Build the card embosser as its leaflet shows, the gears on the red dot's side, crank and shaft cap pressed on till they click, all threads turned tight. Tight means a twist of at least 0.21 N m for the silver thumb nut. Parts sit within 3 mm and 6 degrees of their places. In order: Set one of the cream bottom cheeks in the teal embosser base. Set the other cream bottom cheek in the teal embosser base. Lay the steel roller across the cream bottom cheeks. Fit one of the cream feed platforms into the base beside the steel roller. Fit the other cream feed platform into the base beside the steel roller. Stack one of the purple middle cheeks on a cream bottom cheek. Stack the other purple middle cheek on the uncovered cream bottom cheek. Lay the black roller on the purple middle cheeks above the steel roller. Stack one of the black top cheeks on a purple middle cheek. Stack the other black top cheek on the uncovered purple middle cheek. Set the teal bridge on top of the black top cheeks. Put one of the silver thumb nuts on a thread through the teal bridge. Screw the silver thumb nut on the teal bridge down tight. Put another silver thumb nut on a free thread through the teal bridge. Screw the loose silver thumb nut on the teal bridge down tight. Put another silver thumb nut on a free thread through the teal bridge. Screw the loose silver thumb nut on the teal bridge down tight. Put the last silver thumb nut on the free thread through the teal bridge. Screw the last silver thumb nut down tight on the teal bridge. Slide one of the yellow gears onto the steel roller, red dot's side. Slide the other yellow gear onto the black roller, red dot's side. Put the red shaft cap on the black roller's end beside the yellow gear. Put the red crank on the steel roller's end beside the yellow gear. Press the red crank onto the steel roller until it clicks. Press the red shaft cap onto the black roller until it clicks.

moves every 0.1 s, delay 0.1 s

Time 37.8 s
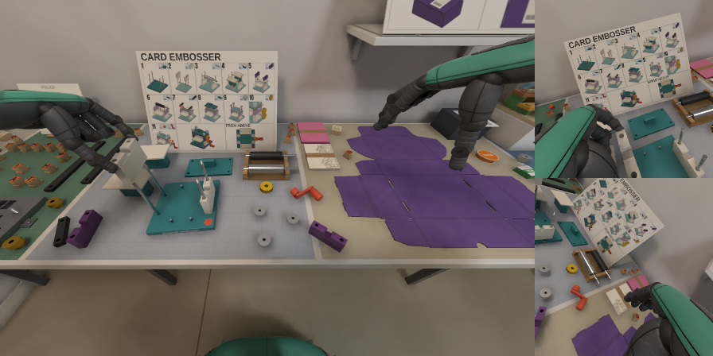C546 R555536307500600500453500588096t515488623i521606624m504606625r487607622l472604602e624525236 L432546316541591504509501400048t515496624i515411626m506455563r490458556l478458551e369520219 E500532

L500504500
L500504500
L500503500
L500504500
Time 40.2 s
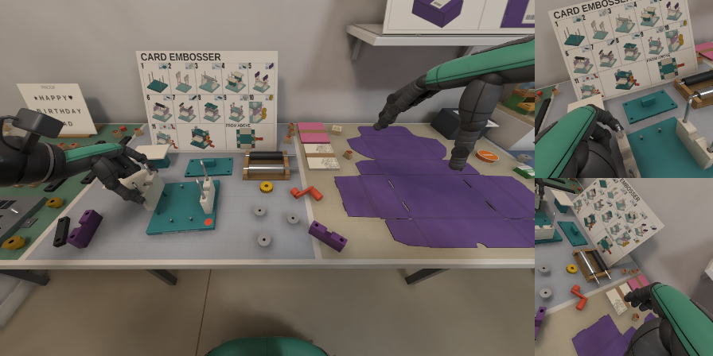C546 R555536307500600500453500588096t515488623i521606624m504606625r487607622l472604602e624525236 L432568316541591504508501400048t514496624i515411625m506455563r490457556l478458551e369519217 E500532

L500513500
hold
L500501500
hold
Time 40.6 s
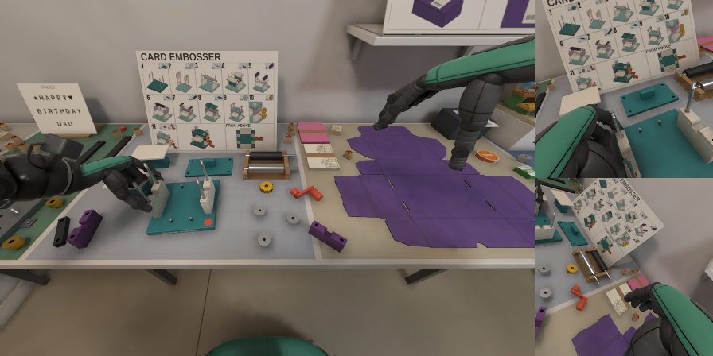C546 R555536307500600500453500588096t515488623i521606624m504606625r487607622l472604602e624525236 L433576316542591504508501400048t515496624i515411625m506455563r490457556l478458551e369520218 E500532

L500501499500501500500
hold
hold
hold
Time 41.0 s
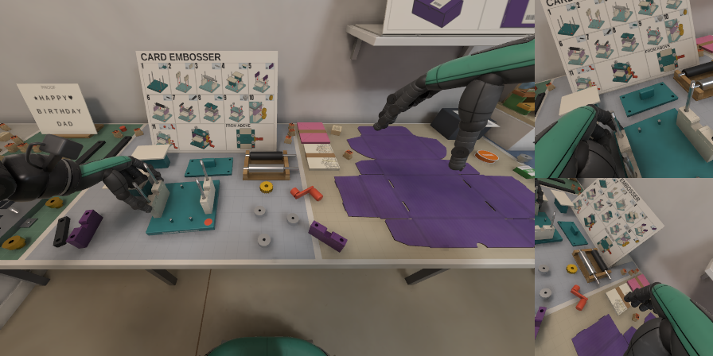C546 R555536307500600500453500588096t515488623i521606624m504606625r487607622l472604602e624525236 L433576316542591504508501400048t515496624i515411625m506455563r490457556l478458551e369520218 E500532

Rr500499500
Ri501500500m501500500r500480501l501492504
Ri502500500m502500500r501448487l503463506
Ri502500500r502437457l507439486
Rr502458447l506446460
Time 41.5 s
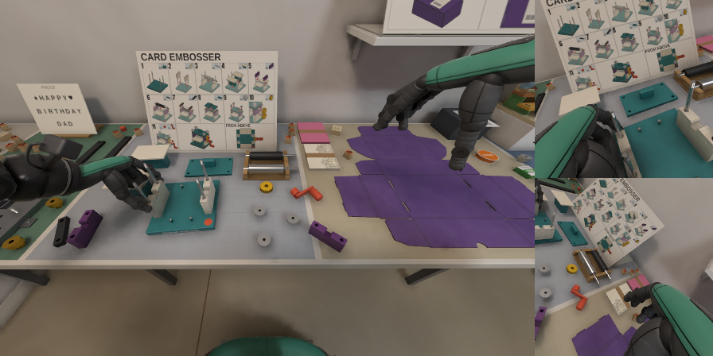C546 R555536307500600500453500588096t515488623i522605624m505606625r488568617l473580609e624525236 L433576316542591504508501400048t515496624i515411625m506455563r490457556l478458551e369520218 E500532

Rr502485460l505473455
Rr501499487l501496473
Rr500500498l500500491
Rt500502501i501494501m500497500r500500497l500500495 Lt500481499i501518499
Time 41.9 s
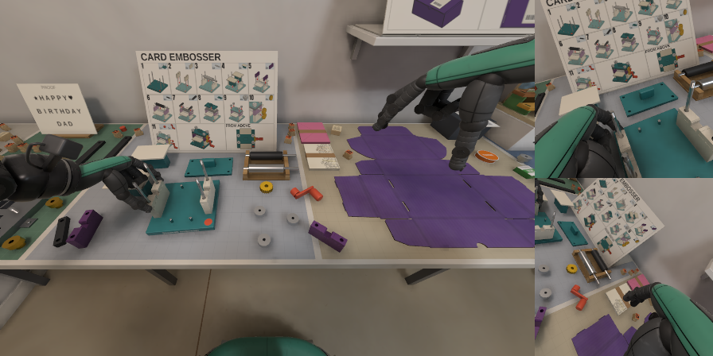C546 R555536307500600500453500588096t515488623i523606624m506606625r490540569l479539564e624525236 L433576316542591504508501400048t515496624i515411625m506455563r490457556l478458551e369520218 E500532

Rt500508501i501489501m500492500 Lt500494500i500506500
Rt500511501i500486501m500488500 Lt500501500i500499500
Rt500512501i500488500m500488500 Li500499500
Rt500512500i500489500m500488500 Lt500502500i500499500
